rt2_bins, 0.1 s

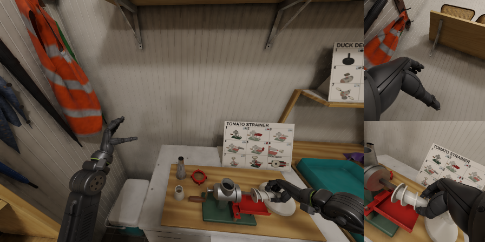R 414 -331 169, 7 37 -93, 99 5 9, 21, tips 12 22 104, 19 53 105, 3 57 105, -11 50 102, -24 53 91. L 509 242 401, 77 -64 0, -53 -64 -55, 81, tips 13 10 103, 18 -89 104, 3 -90 105, -11 -90 102, -24 -88 86. Base. Camera 141 5 684, 84 6 -54, 7 -100 0

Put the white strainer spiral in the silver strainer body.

0 128 129 127 130 130 126 236 128 128 128 128 128 128 128 128 128 128 128 128 128 128 128 128 128 128 128 128 128 0 128 128 128 128 128 128 128 128 128 128 128 128 128 128 128 128 128 128
